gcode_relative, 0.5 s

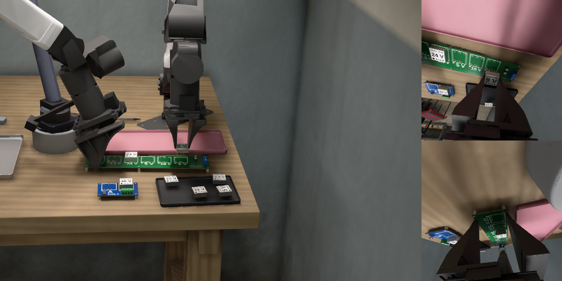R 133 0 15, 29 31 -91, -73 68 0, 54. L 247 131 50, 15 -11 -98, 63 78 0, 24. Camera 1153 -797 636, -61 68 -41, 73 68 5

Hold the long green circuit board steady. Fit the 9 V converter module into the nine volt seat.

T1 G91 G1 X0.0 Y0.0 Z0.0 A0.0 B0.0 C0.0 S43.9
T2 G91 G1 X-8.3 Y6.8 Z-10.3 A0.1 B-0.1 C-4.5 S14.0
